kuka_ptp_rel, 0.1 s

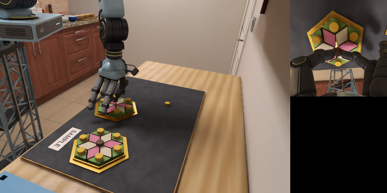R joints 15 43 -18 122 38 20 56, 522 -268 67, 0 -1 -100, -50 -87 1, 15, tips 0 -22 158, 30 111 168, 0 17 160, -30 109 168. Torso joints 672. Camera 610 -1037 478, 4 89 -46, 100 -2 5

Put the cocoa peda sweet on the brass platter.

PTP_REL {A1 -0.06, A2 0.00, A3 -0.03, A4 -0.06, A5 -0.01, A6 0.08, A7 0.06}
GRIP(0.1)
